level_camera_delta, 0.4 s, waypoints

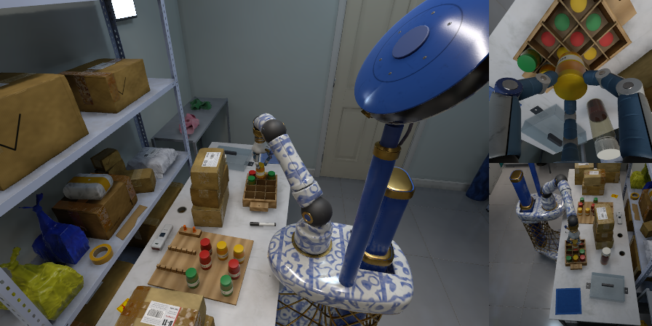R 60 832 1221, 0 100 -1, -99 0 -14, 37, tips 0 -26 146, 23 13 145, -23 13 146. Base. Camera 1041, -2 56 83, 100 3 0

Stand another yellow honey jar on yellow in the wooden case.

R508519523501500500485t500514495i483490491m518490491 B500500500
